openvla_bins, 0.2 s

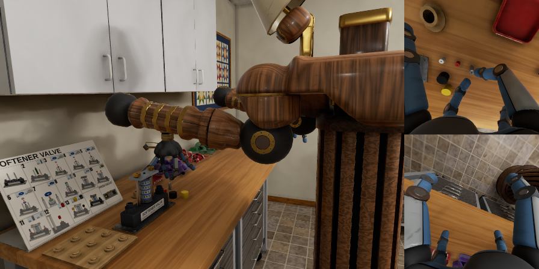R 499 21 1584, 3 99 15, -70 13 -71, 195, tips 0 -110 179, 109 0 179, 0 109 179, -109 0 179. L -156 202 1287, 3 99 15, -62 -10 78, 18, tips 0 21 177, 144 0 159, 0 -17 176, -141 0 162. Base. Camera 1411, -3 -99 -15

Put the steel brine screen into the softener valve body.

128 128 128 128 128 128 255 128 128 128 128 128 128 128 128 128 128 128 128 128 140 130 128 128 128 20 128 123 129 129 128 128 128 129 130 128 128 127 128 128 128
